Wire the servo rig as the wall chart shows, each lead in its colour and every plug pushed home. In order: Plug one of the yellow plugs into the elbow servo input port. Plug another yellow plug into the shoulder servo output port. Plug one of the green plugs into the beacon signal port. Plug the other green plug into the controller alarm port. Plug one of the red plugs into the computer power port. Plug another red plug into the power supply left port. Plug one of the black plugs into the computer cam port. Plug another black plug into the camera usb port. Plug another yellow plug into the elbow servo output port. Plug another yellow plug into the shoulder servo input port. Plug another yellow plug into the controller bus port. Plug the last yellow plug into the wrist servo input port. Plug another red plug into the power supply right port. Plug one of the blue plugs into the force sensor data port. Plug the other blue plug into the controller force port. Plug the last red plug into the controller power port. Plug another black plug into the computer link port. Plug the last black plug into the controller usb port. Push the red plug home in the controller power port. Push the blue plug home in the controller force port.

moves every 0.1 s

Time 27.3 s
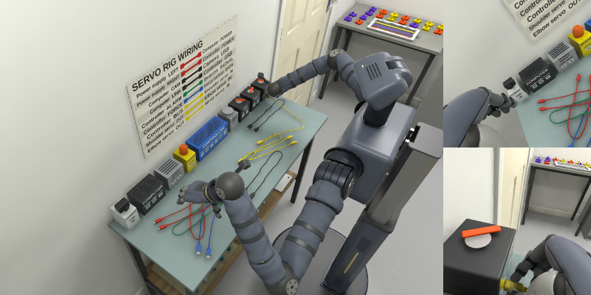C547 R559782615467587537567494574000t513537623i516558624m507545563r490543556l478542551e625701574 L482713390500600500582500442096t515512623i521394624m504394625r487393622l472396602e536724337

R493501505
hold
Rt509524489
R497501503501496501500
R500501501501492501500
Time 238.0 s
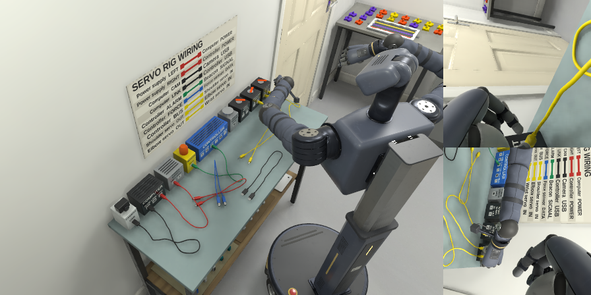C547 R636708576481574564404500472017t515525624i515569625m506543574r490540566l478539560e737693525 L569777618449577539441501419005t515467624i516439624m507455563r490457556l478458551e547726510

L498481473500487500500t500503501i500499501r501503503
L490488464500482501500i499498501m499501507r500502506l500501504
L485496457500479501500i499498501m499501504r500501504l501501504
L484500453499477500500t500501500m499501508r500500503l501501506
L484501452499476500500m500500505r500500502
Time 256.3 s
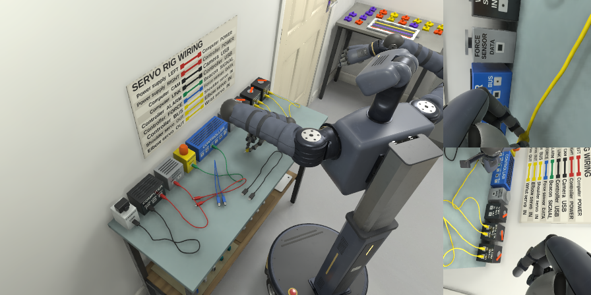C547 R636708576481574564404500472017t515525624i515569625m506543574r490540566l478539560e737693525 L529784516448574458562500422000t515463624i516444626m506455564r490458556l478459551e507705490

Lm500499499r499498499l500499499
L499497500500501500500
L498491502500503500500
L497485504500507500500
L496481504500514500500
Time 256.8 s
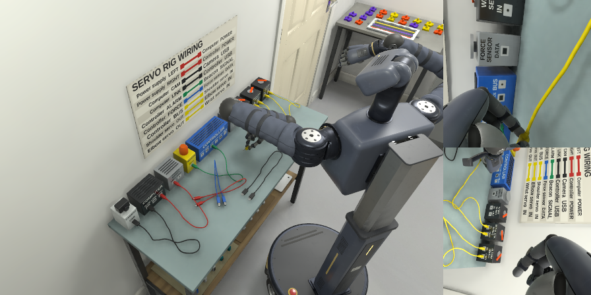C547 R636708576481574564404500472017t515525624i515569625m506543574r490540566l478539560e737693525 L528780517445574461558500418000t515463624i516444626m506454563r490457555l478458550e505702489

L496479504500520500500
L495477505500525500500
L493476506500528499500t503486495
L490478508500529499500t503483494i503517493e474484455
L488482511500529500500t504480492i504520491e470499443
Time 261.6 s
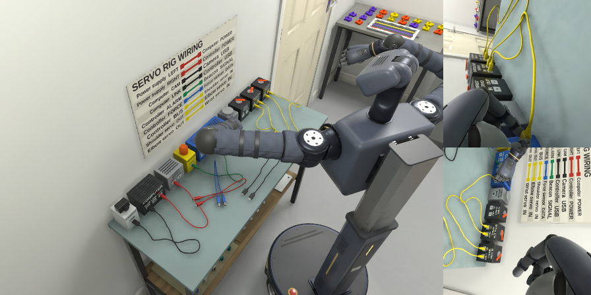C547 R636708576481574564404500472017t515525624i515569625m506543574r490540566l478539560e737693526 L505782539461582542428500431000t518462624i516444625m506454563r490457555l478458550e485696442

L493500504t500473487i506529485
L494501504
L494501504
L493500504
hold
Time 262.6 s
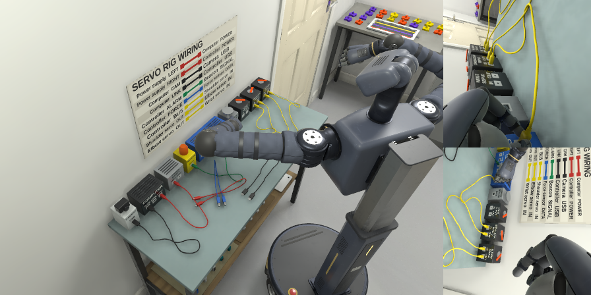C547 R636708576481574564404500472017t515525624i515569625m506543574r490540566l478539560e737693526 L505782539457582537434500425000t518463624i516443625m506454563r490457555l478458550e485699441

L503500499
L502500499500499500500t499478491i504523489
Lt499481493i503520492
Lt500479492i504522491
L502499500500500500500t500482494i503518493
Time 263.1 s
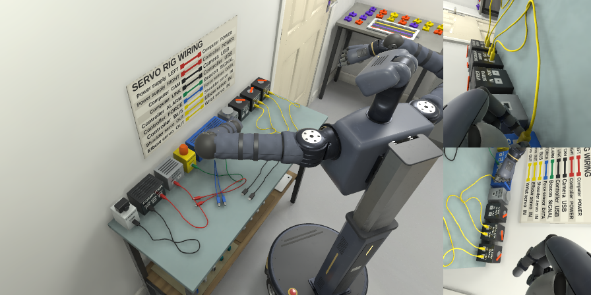C547 R636708576481574564404500472017t515525624i515569625m506543574r490540566l478539560e737693526 L505782539456582536437500422001t515465624i516443626m506454563r490457555l478458550e485700440

L501499501t501493498i502507498
Lt501500500i501500500
L500500501t500501500i500498500
L501498500t500502499i500497499
L507490496t500503499i500496499
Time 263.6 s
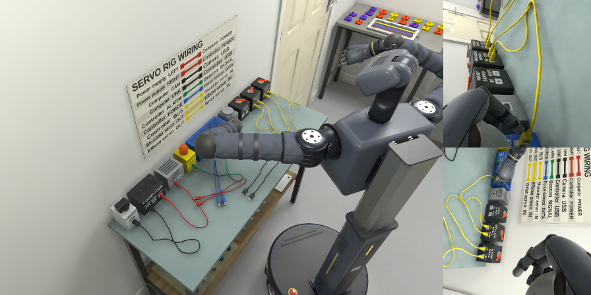C547 R636708576481574564404500472017t515525624i515569625m506543574r490540566l478539560e737693526 L506781539456582536437500422005t516468625i517441626m506454563r490457555l478458550e485700441

L514480493t499504499i499495499m500502504r500502504l500502503
L521473495502501498500t499503500m500503505l500501503
L527470499504503495500i499498500m500501505r500502507l501502506
L530472502505507489500m500500503r500501503l501501503
L530475505506511484500t500499500m500500502r500500502l501502504
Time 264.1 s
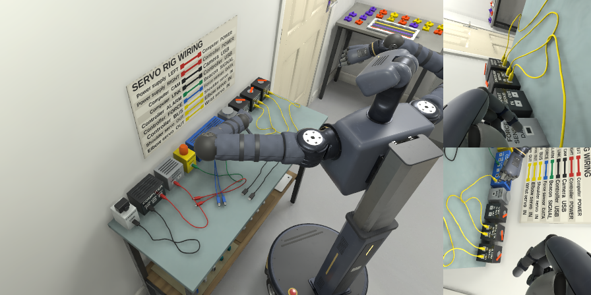C547 R636708576481574564404500472017t515525624i515569625m506543574r490540566l478539560e737693526 L518768538465583543433510426010t515471624i516436625m506457568r490459562l478460556e485697436

L531481506505513483500m500500502r500500502l501501503
L532487506502513484500m500500502r500499503
L529489508501512485500m500500502r500500502
L521493507499509489500m500500502r500500502l500500501e506468528
L516497505497507493500m500500502e505484521
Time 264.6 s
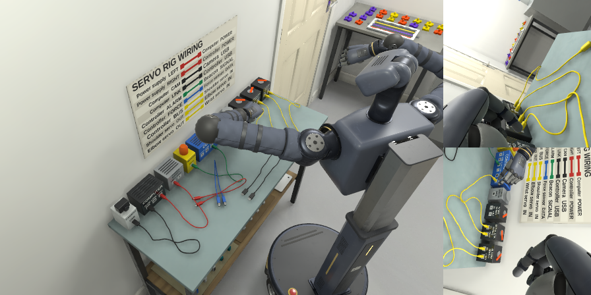C547 R636708576481574564404500472017t515525624i515569625m506543574r490540566l478539560e737693526 L535760542499586551425533443009t515470624i516436625m506457571r490459564l479461559e487684445

L516500502496507494500m500500502e504491518
L515500502496507494500m500500502r500501501e504493517
L515500503496507494500m500500502e505494518
L518500505496507493500m500499502
L529499509491512491500e514489539
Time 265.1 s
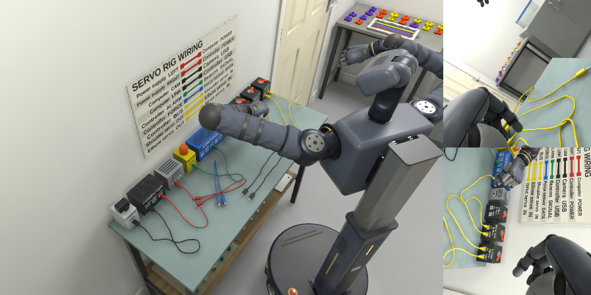C547 R636708576482574564404500472017t515525624i515569625m506543574r490540566l478539560e737693526 L545760543516589543422538451009t515470624i516436625m506457573r490460566l479461559e489680455

L542499512484518490500e525484558
L549500514478519492500e534487565
L551502515475518495500e541494565
L550508515473517500500e549502565
L549514514472515504500e555512562
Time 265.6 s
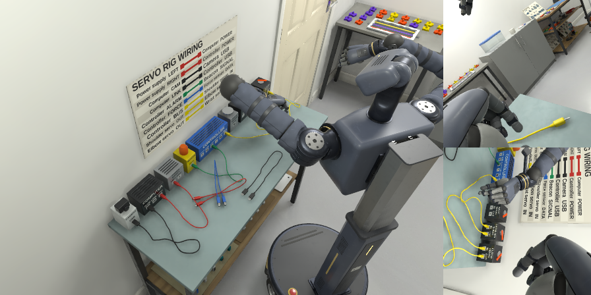C547 R636708576482574564404500472017t515525624i515569625m506543574r490540566l478539560e737693526 L571762549533594495411530465009t515470624i516436625m506456574r490460566l479461559e509675490

L545521512472512508500e556523554
L539525511474509511500e554532544
L531526509481506510500e543535530
L524524506489503508500e531531519
L518520504495501504500e517526509
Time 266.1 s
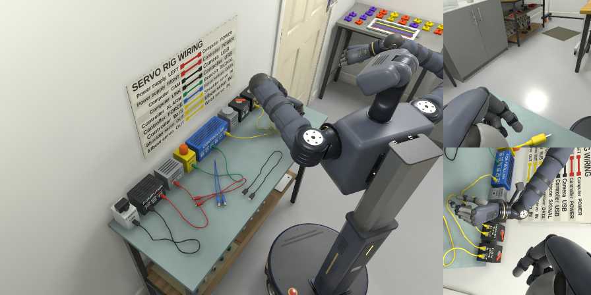C547 R636708576481574564404500472017t515525624i515569625m506543574r490540566l478539560e737693526 L590775553514587453404501473009t515470624i516436625m506456574r490460566l479461559e535691511

L514515502e507521504
L507508501e502510501
L502503501e500502499
Le500500500
hold
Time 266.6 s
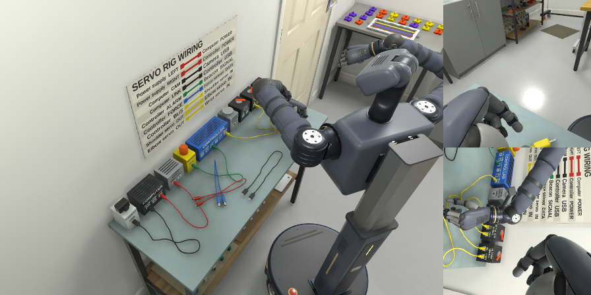C547 R636708576481574564404500472017t515525624i515569625m506543574r490540566l478539560e737693526 L594779554514586452404500473009t515470624i516436625m506456574r490460566l479461559e537697512

L500501498t500502500i500498500
L502509489e491505496
L504517482i499498500e485512493
L504519483e486518493
L502516489e490517494
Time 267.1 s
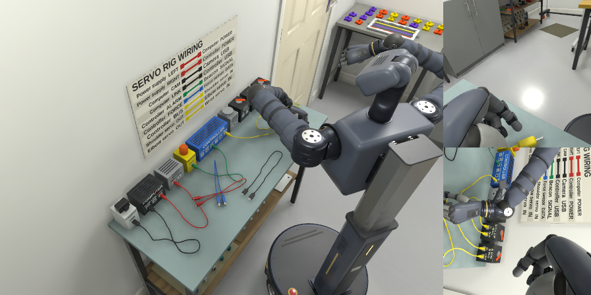C547 R636708576481574564404500472017t515525624i515569625m506543574r490540566l478539560e737693526 L595786547514587452404500473012t515472624i515434625m506456574r490460566l479461559e533702510

L502513494e495514496
L501509498e499509498
L500506500e500507499
hold
hold
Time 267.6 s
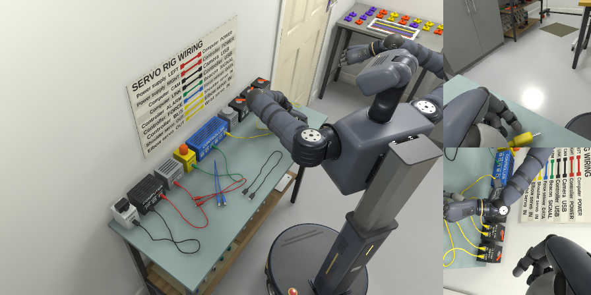C547 R636708576481574564404500472017t515525624i515569625m506543574r490540566l478539560e737693526 L596789547514587452404500473012t515472624i515434625m506456574r490460566l479461559e532707509

L500500499
Lt500497500i500503500
Lt500496500i501504500
hold
Lt499497500i500504500
Lt500497500i500504500
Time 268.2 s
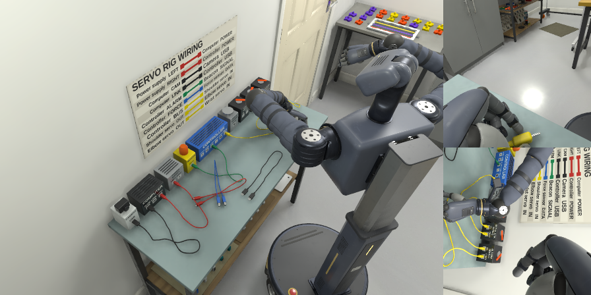C547 R636708576481574564404500472017t515525624i515569625m506543574r490540566l478539560e737693526 L596789546514587452404500473006t515468624i516439625m506456574r490460566l479461559e532707509

Li500504500
Lt500497500i501504500
Lt500496500i500501500
Lt500495498i501506498
Lt501484494i502517493m500500497r500500498l500499498
L500500500t503474488i505527487r500500497l501500497
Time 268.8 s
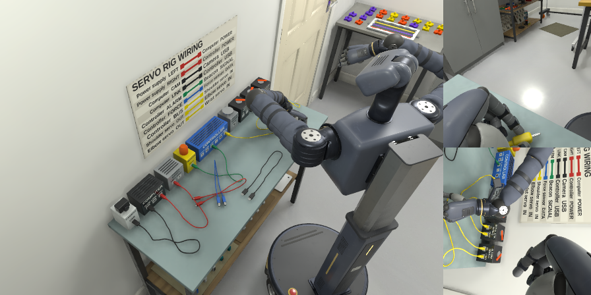C547 R636708576481574564404500472017t515525624i515569625m506543574r490540566l478539560e737693526 L596789546514587452404500473001t515465624i516442625m506456573r490460565l478461558e532707509

Lt503475489i505525488m500500497l501499497
Lt502484494i503517493m500500497r500500497l501499497
Lt501490497i502512496m500500497r500500497
Lm500500497l500500498
Lm500500497r500500497l500500498
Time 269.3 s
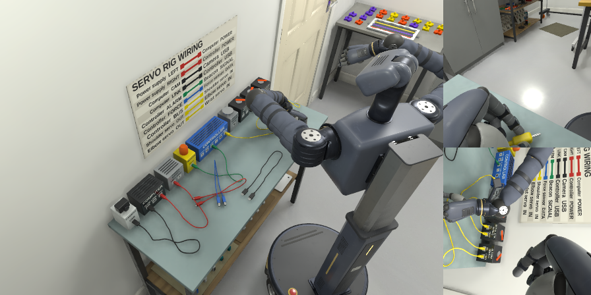C547 R636708576481574564404500472017t515525624i515569625m506543574r490540566l478539560e737693526 L596789546514587452404500473001t515465624i516443625m506456569r490460561l479460554e532707509

Lt501488496m500500497l500500498
hold
Lm500500497r500499498l500499498
L500496500
L500492500e496497498
L500487500m500499498r500499499l500499499e493495496
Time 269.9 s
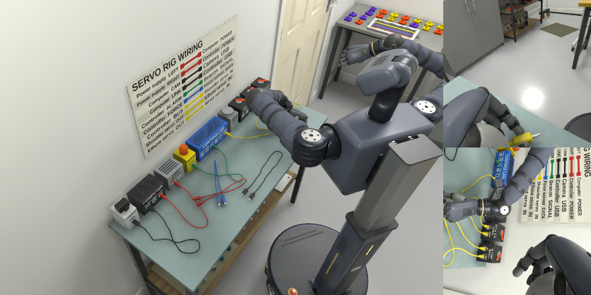C547 R636708576481574564404500472017t515525624i515569625m506543574r490540566l478539560e737693526 L596788547514587452404500473001t515465624i516443625m507456564r490459557l478459552e531706509

L500484499e493493497
L500488500e495493497
Lt502488496r499499499e499498500
hold
hold
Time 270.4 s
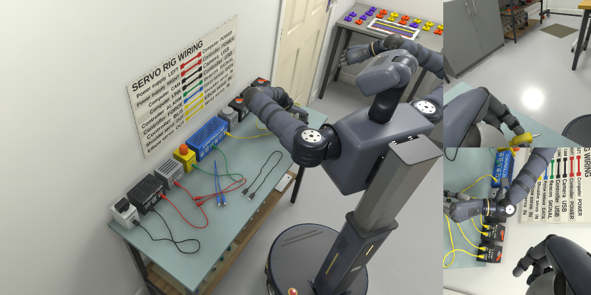C547 R636708576481574564404500472017t515525624i515569625m506543574r490540566l478539560e737694526 L596783546514587452404500473002t516465624i516443625m507455563r490458556l478458551e529704508

hold
hold
L496491501500502500500
L492482503500506500500
L489476504500514500500
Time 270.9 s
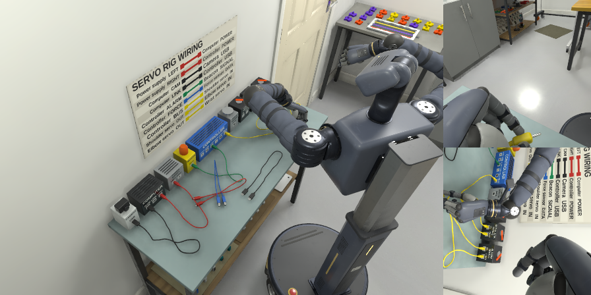C547 R636708576481574564404500472017t515525624i515569625m506543574r490540566l478539560e737693526 L593778547510587451402500480002t516465624i516443625m507455563r490458556l478458551e529702508

L489474504500521500500
L488470504500525500500t501487496i502513495r500499500
L488466504500528500500t502484494i503516493
L489464499499530500500t502481493i503519492
L491466493499530500500t503478491i504521490
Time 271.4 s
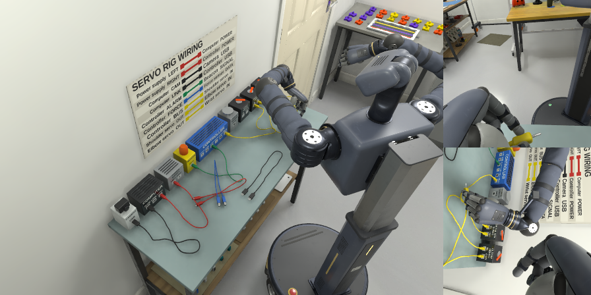C547 R636708576481574564404500472017t515525624i515569625m506543574r490540566l478539560e737693526 L586760548486587452405501530002t516465624i516443625m507455563r490457556l478458551e540697513

L492476487500530500500t503475489i505524488
L491488484499530500500t503472488i505526487
L482496494499530501500e513504503
L472500508499530501500e517514504
L467502514499529500500t504473488e525503506
